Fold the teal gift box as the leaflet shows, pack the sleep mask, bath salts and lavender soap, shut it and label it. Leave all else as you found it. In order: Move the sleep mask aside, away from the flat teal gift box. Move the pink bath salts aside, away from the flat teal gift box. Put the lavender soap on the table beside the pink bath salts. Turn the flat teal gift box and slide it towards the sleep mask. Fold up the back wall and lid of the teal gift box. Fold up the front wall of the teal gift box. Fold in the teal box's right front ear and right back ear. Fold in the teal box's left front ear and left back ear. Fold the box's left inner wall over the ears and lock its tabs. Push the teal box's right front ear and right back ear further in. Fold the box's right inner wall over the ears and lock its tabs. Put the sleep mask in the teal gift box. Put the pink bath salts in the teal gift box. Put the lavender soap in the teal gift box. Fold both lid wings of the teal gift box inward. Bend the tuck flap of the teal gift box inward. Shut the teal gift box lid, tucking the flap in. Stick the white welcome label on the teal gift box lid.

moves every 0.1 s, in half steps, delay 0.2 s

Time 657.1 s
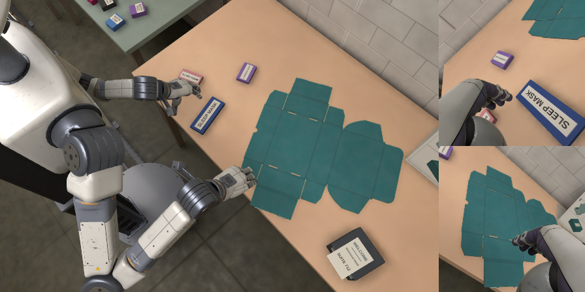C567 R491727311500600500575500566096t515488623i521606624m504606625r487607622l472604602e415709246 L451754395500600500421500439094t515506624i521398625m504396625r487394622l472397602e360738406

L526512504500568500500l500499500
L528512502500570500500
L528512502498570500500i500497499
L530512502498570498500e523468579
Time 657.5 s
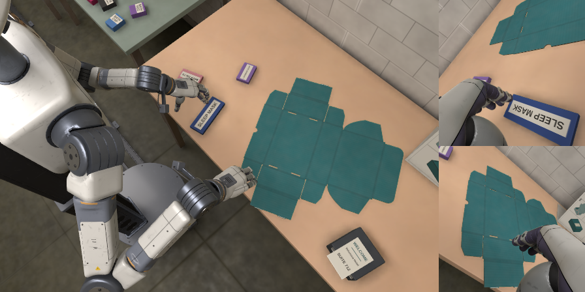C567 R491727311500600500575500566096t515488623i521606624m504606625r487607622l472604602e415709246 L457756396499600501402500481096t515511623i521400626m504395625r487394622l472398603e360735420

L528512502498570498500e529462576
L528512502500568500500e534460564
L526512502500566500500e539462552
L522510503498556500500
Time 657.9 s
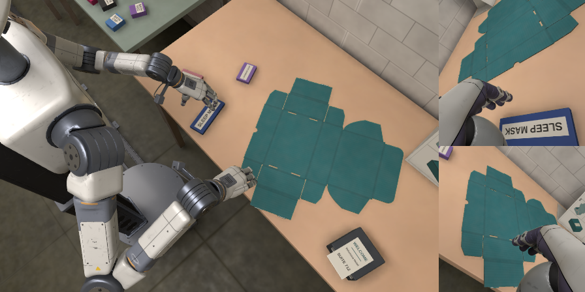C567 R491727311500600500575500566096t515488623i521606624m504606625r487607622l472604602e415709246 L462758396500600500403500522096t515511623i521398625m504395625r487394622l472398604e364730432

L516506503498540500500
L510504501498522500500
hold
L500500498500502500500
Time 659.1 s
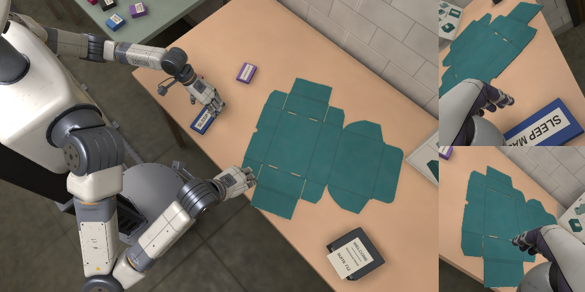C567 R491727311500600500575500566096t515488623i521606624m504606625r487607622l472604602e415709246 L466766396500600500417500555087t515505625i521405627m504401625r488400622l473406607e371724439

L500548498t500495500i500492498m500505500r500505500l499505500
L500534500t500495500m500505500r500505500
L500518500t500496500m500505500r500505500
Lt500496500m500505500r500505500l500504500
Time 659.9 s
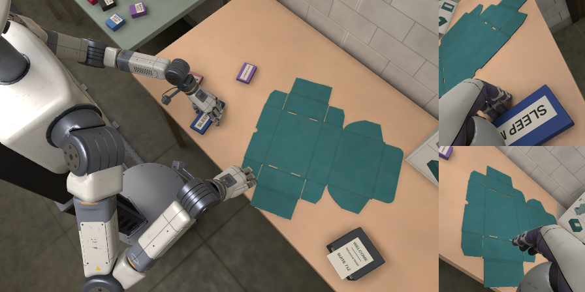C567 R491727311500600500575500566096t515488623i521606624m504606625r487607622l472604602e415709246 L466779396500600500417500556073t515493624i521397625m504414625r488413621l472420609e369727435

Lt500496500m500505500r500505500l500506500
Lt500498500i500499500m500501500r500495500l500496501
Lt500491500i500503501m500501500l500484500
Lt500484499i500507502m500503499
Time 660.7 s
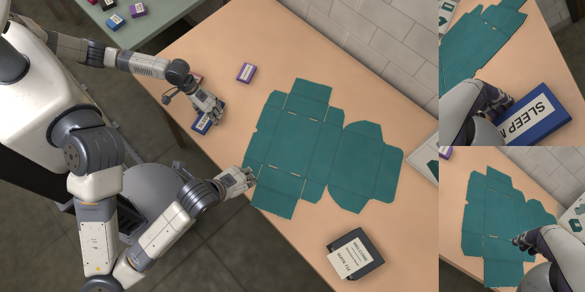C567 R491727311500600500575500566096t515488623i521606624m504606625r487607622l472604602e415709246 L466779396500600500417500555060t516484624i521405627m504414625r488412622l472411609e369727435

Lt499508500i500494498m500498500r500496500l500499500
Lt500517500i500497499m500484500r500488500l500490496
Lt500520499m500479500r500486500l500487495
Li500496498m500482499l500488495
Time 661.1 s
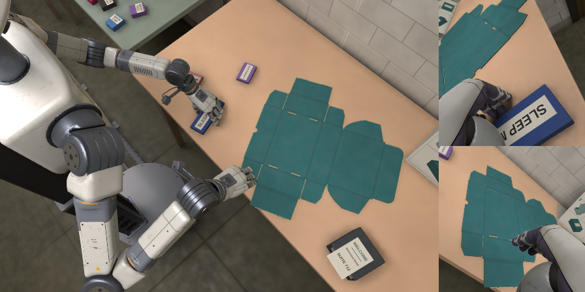C567 R491727311500600500575500566096t515488623i521606624m504606625r487607622l472604602e415709246 L466779396500600500417500555073t516493624i521398625m504413626r488409622l472413610e369727435

Lr500493500l501493497
Lm500498500r500495500l500493496
hold
hold
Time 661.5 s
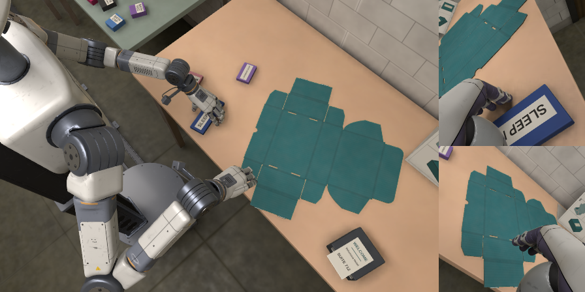C567 R491727311500600500575500566096t515488623i521606624m504606625r487607622l472604602e415709246 L466779396500600500417500555096t516512623i520399626m504393625r488395622l472400605e369727435

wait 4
L500496500
L500484500
L500468500
L500450500
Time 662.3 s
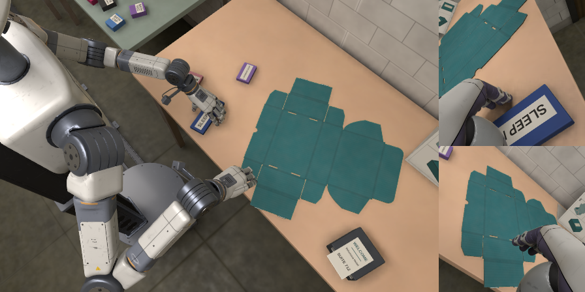C567 R491727311500600500575500566096t515488623i521606624m504606625r487607622l472604602e415709246 L466779396500600500417500555096t516512623i520399626m504393625r487393622l472395602e369727435

L500436502
L500434502
L500440500
L500456498
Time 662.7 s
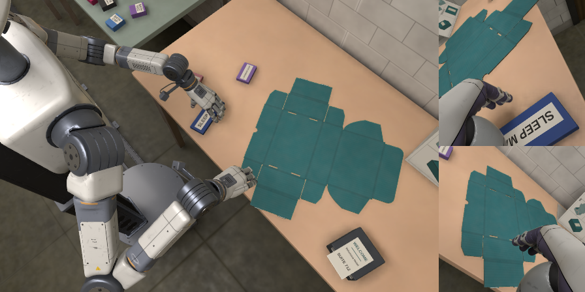C567 R491727311500600500575500566096t515488623i521606624m504606625r487607622l472604602e415709246 L466770396500600500417500555096t516512623i520399626m504393625r487393622l472395602e370726438

L500474498
L500490500
hold
hold
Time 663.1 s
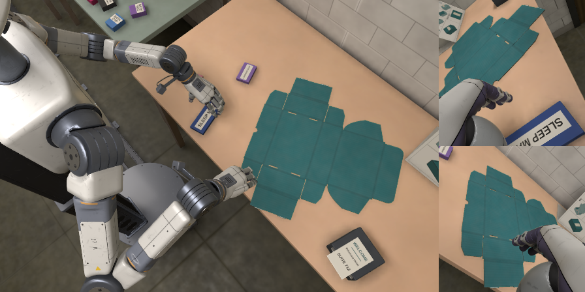C567 R491728311500600500575500566096t515488623i521606624m504606625r487607622l472604602e415709246 L466761396500600500417500555096t516512623i520399626m504393625r487393622l472395602e372724440

L500500500
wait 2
L500512500t499496501i501502500m500505500r500505500l500504502
L500526500500498500500
L498546498t500492501m500505500r500505500
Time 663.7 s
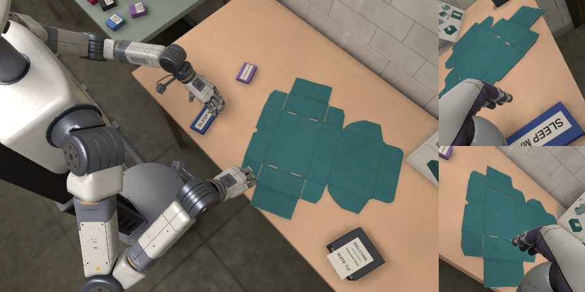C567 R491727311500600500575500566096t515488623i521606624m504606625r487607622l472604602e415709246 L466761396500600500417500555096t515511623i521400626m504394625r488394622l472396602e372724440

L498560496500496500500m500505500r500505500
L498566498t500495500i500496498m500505500r500505500l501508504
L498562498t500496500i500493498m500505500r500505500l501519505
L500548500t500496500i500491498m500505500r500505500l501516504
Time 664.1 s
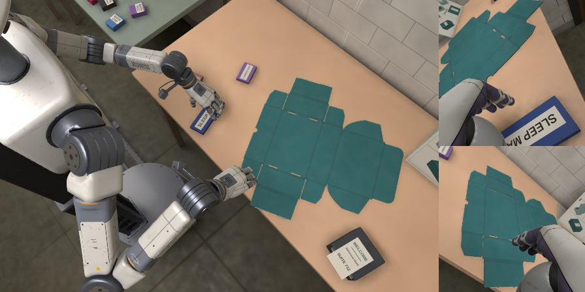C567 R491727311500600500575500566096t515488623i521606624m504606625r487607622l472604602e415709246 L466770396499600500416500554085t515503625i521405627m504401625r488401622l472400604e370726438

L498534500t500496500m500505500r500505500l500509501
L500516500t500496500m500505500r500505500l500506500
Lt500496500m500505500r500505500l500506500
Lt500496500m500505500r500505500l500506500
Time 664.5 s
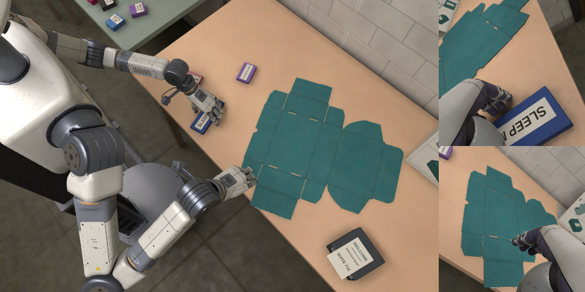C567 R491727311500600500575500566096t515488623i521606624m504606625r487607622l472604602e415709246 L466778396500600500416500554081t515498625i521397625m504407625r488407622l473417609e369727435

Lt500496500m500505500r500505500l500506500
Lt500496500m500505500r500505500l500506500
Lt500496500m500505500r500505500l500506500
Lt500496500m500505500r500505500l500505500
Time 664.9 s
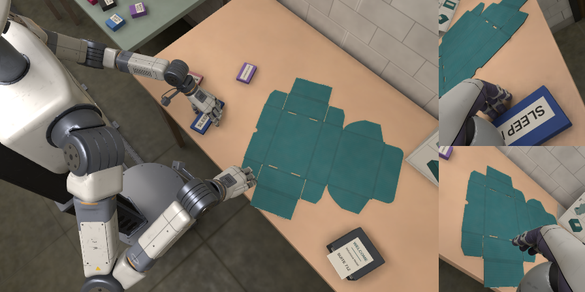C567 R491727311500600500575500566096t515488623i521606624m504606625r487607622l472604602e415709246 L466779395500600500416500554074t515493625i521396625m504413625r488414622l473426609e369727435

Lt500496500m500505500r500505500l500505500
Lt500501500m500505500r500505500l500505500
Lt500494500i500505502m500501500r500494500l500479500
Lt500487499i500509502m500501499
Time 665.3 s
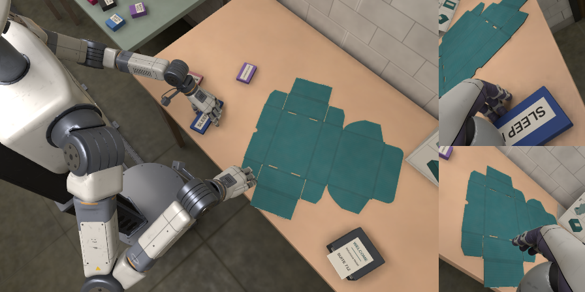C567 R491727311500600500575500566096t515488623i521606624m504606625r487607622l472604602e415709246 L466779395500600500416500554069t516491625i521396625m504418626r488419622l473432609e369727435

Lt500493500i500503501r500497500l500494500
Lt500503500i500495499m500502500r500505500l501518499
Lt500507500i500491497m500501500r500503500l500516499
Lt500508500i500493497m500498500r500499500l500505499
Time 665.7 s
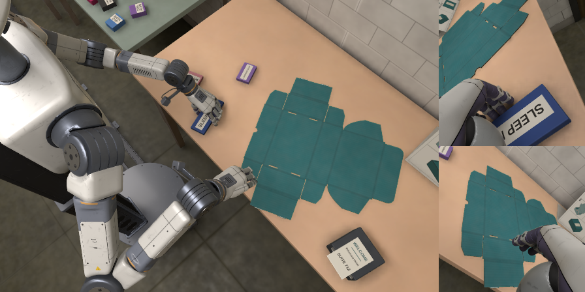C567 R491727311500600500575500566096t515488623i521606624m504606625r487607622l472604602e415709246 L466779396500600500416500554064t516488625i521401626m504416625r488415622l472419610e369727435

Lt500515500i500495498m500484500r500485500l500486500
Lt499519499i500496499m500478500r500477500l498471497
Lm500480499l500473495
Li500498499l501485494
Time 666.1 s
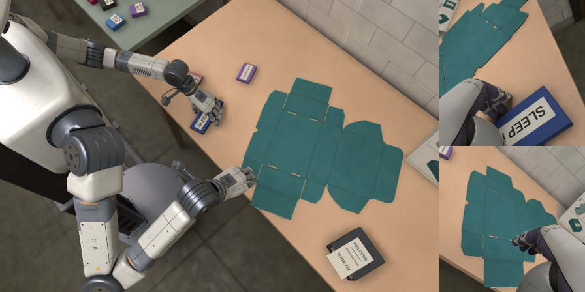C567 R491727311500600500575500566096t515488623i521606624m504606625r487607622l472604602e415709246 L466779396500600500416500554085t516502625i521397625m504407626r488408622l472421610e369727435

Lm500497500r500497499l501492496
Lm500501500
hold
hold
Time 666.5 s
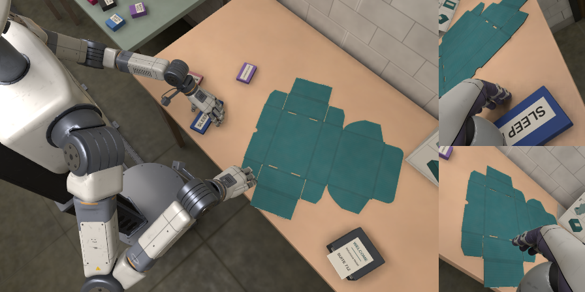C567 R491727311500600500575500566096t515488623i521606624m504606625r487607622l472604602e415709246 L466779396500600500416500554096t515512623i521394624m503393625r488393621l472396603e369727435

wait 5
L500496500
L500484500
L500468502
L500452502
L500436500
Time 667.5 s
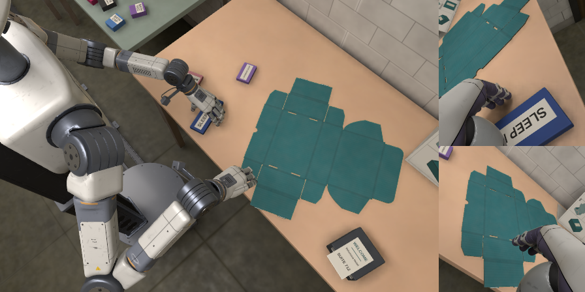C567 R491727311500600500575500566096t515488623i521606624m504606625r487607622l472604602e415709246 L466777395500600500416500554096t515512623i521394624m504394625r487393621l472396602e369727435

L500434500
L500440500
L500458500
L500474498
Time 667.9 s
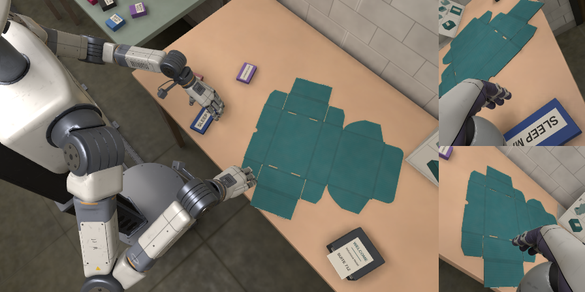C567 R491727311500600500575500566096t515488623i521606624m504606625r487607622l472604602e415709246 L466764396500600500416500554096t515512623i521394624m504394625r488393621l472396602e370725438

hold
L502496500
hold
hold
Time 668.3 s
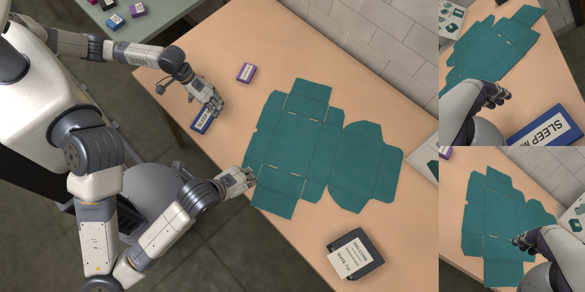C567 R491727311500600500575500566096t515488623i521606624m504606625r487607622l472604602e415709246 L466760395500600500416500554096t515512623i521394624m504394625r488393621l472396602e371724439

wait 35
L498512500500498500500t500491501i500510501m500506500r500506500l500503502
L498526500
L496548498500496500500t500492501i500508501m500506500r500506500l500503502
L496560498t500494500i500507500m500506500r500506500l500504502
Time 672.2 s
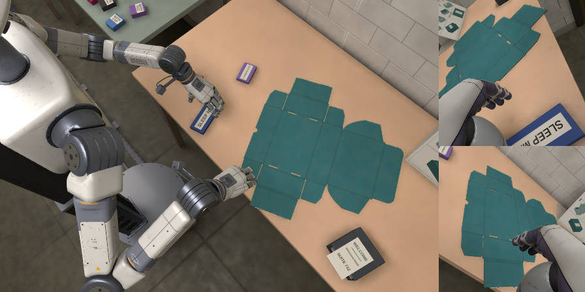C567 R491727311500600500575500566096t515488623i521606624m504606625r487607622l472604602e415709246 L466761396500600500415500553096t515510624i521397624m504395625r488395621l472397603e371724439

L494566496t500494500i500507500m500506500r500506500l500504502
L496560498500498500500t500495500i500506500m500506500r500506500l500504502
L498548498t500494500i500506500m500506500r500506500l500505502
L500532500t500494500i500506500m500505500r500506500
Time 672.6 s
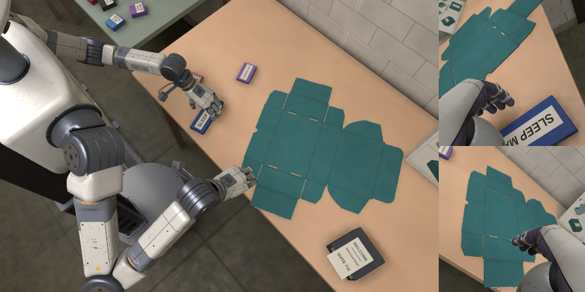C567 R491727311500600500575500566096t515488623i521606624m504606625r487607622l472604602e415709246 L465771395500600500414500552078t515499624i521409625m504404625r488403621l472403606e368727436

L500518500t500495500i500506500m500505500r500506500l500504501
Lt500495500i500506500m500505500r500506500l500508501
Lt500495500i500506500m500505500r500506500l500508501
Lt500501500i500501500m500505500r500505500l500507501
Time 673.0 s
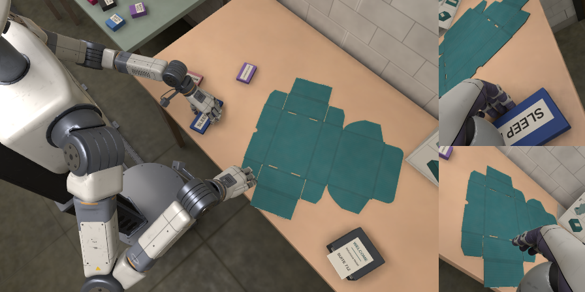C567 R491727311500600500575500566096t515488623i521606624m504606625r487607622l472604602e415709246 L465779395500600500414500551063t515492624i521417625m504412625r488412621l472409608e368728434

Lt500501500m500505500r500505500l500506500
Lm500505500r500505500
Lm500505500r500505500l500504500
Lm500505500r500501500l500505500
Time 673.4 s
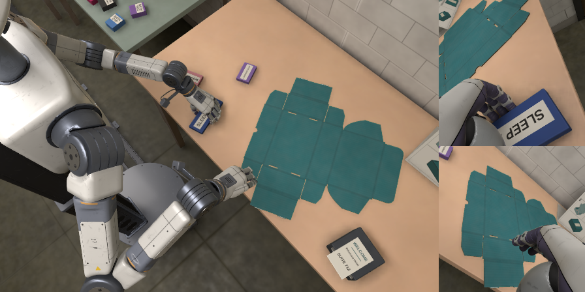C567 R491727311500600500575500566096t515488623i521606624m504606625r487607622l472604602e415709246 L465779395500600500414500551060t515493624i521418625m504417625r488418621l472418609e367728434

Lt500496500i500501500m500499500l500501500
Lt500488500i500505500m501500500r500501500
Lt500482499i500508500m500502500
L500496500t500482498i500509499m500505499
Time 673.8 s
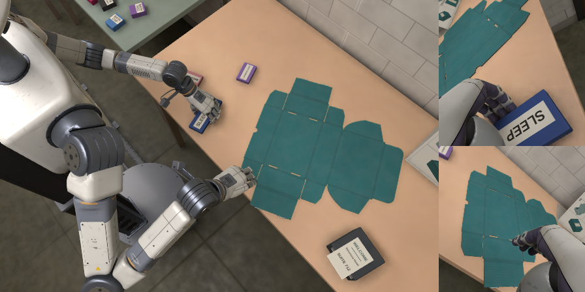C567 R491727311500600500575500566096t515488623i521606624m504606625r487607622l472604602e415709246 L465779395500600500414500551059t515494624i521419625m504421625r488420621l472424609e367728434

L500486500t500482498i500511499m500507499r500503500l500502500
L500472502m500508499
L500456502
L493450510500496500500t500482498r500503500
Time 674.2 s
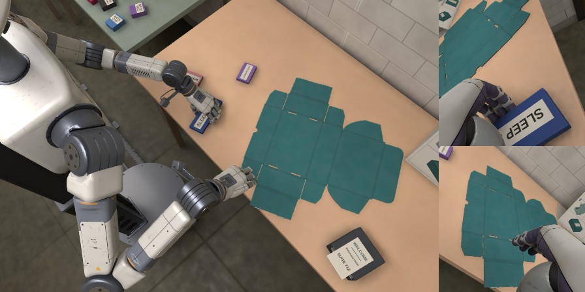C567 R491728311500600500575500566096t515488623i521606624m504606625r487607622l472604602e415709246 L465778395500600500414500551055t515490624i521420625m504420625r488420621l472423609e367728435

L481452523500488500500
L463466548500480500500
L444482571500470500500
L429494588500464500500
